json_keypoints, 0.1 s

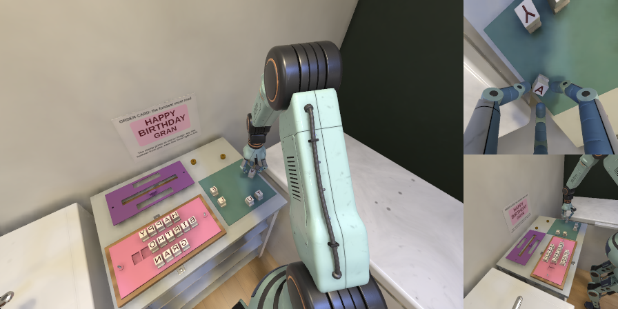R 428 -216 877, 0 0 -100, 89 45 0, 38, tips 0 -27 147, 23 13 146, -24 14 147. Base. Camera 36 165 1544, 56 -39 -73, -57 -82 0
{"arm": {"points": [427.6, -215.9, 997.1, 402.1, -229.4, 877.0, 454.2, -202.9, 877.2], "thumb": [0.0, -27.2, 146.8], "index": [23.4, 13.4, 146.5], "middle": [-23.7, 13.7, 146.6]}, "base": [0.0, 0.0, 0.000]}

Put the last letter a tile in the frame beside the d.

{"arm": {"points": [428.4, -216.5, 981.1, 406.7, -228.7, 861.2, 450.0, -206.6, 861.0], "thumb": [0.0, -21.2, 146.8], "index": [19.4, 11.5, 146.5], "middle": [-19.7, 11.7, 146.6]}}
